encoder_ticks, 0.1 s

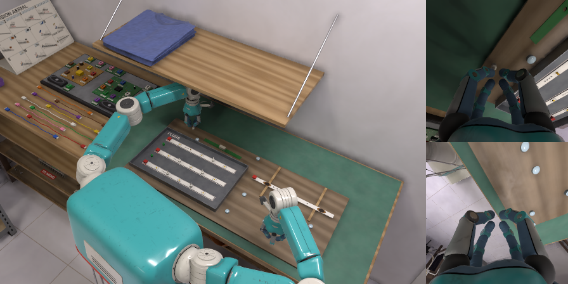R joints 75 95 -46 130 -67 97 -57, 335 -343 947, 0 0 -100, 41 -91 0, 15, tips 0 -14 123, 14 0 123, 0 14 123, -14 0 123. L joints 91 47 -69 54 -89 96 -65, 619 303 878, -1 0 -100, 0 -100 0, 15, tips 0 14 123, 14 0 123, 0 -14 123, -14 0 123. Torso joints 306. Base. Camera -349 -623 2116, 54 45 -71, 66 -75 3
2906,3132,1526,3525,1289,3153,1395,15,0,-14,123,14,0,123,0,14,123,-14,0,123,3078,2586,1264,2661,1038,3139,1311,15,0,14,123,14,0,123,0,-14,123,-14,0,123,306,0,0,2048

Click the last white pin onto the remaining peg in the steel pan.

2906,3132,1526,3525,1289,3153,1395,15,0,-14,123,14,0,123,0,14,123,-14,0,123,3073,2575,1261,2637,1033,3128,1299,15,0,14,123,15,0,123,0,-15,123,-14,0,123,306,0,0,2048
